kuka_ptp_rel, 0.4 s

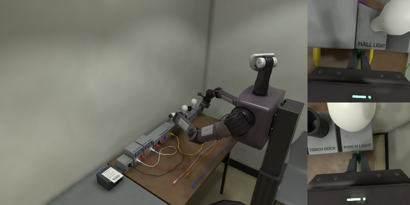R joints 35 30 9 47 -53 -58 30, 619 -477 49, 33 0 -94, 0 -100 0, 10. L joints 47 -5 -47 45 -41 -38 91, 618 -126 48, 33 -42 -85, 0 -90 44, 10. Torso joints 752. Base. Camera -245 1228 1132, 57 -68 -47, -77 -64 -1

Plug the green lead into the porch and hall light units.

R: PTP_REL {A1 -2.50, A2 0.24, A3 2.06, A4 3.10, A5 -3.59, A6 -1.49, A7 2.30}
R: GRIP(0.1)
L: PTP_REL {A1 -2.44, A2 1.58, A3 0.20, A4 4.96, A5 -1.77, A6 -2.18, A7 1.73}
L: GRIP(0.1)
SET_base({forward 1.6, left -0.3, turn_left 0.16})
